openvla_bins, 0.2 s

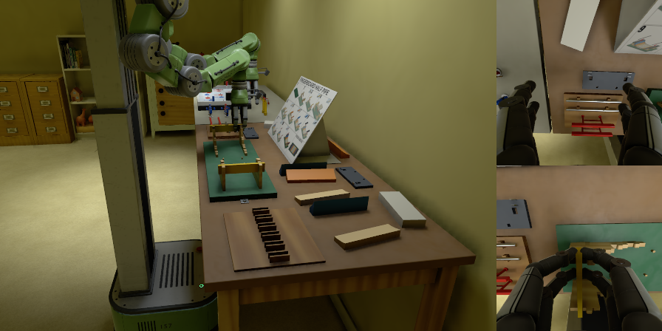R -37 -164 1425, -1 93 38, 16 37 -91, 2, tips 19 -9 145, 18 9 145, -18 9 145, -18 -9 146. L 11 -321 1682, -1 93 37, 16 37 -92, 126, tips 18 74 147, 18 -74 147, -18 -74 147, -18 74 147. Base. Camera 1259, 0 -93 -37

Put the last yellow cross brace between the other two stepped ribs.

129 128 128 128 128 128 0 128 128 128 128 128 128 128 128 128 128 128 128 128 128 128 128 128 128 255 128 128 128 128 128 128 128 128 128 128 128 128 128 128 128
